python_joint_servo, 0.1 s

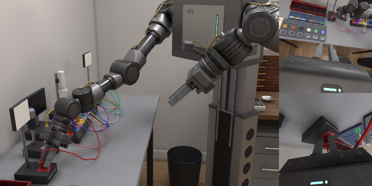R joints 49 -7 -7 33 -4 -46 0, 785 -124 54, 56 14 -82, -24 97 0, 20. L joints 61 60 -43 120 -71 -4 -88, 538 271 342, 45 -54 -71, -77 -64 0, 20. Torso joints 861. Base. Camera 1102 866 625, -57 -76 -31, -80 60 -2
right.servo_j([0.847, -0.125, -0.122, 0.571, -0.067, -0.808, -0.009])
right.gripper.move(0.020)
left.servo_j([1.066, 1.052, -0.746, 2.088, -1.231, -0.071, -1.544])
left.gripper.move(0.020)
torso.move(0.861)
base.move(0.000, 0.000, 0.000)

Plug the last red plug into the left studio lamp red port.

right.servo_j([0.836, -0.124, -0.123, 0.599, -0.068, -0.825, -0.007])
right.gripper.move(0.027)
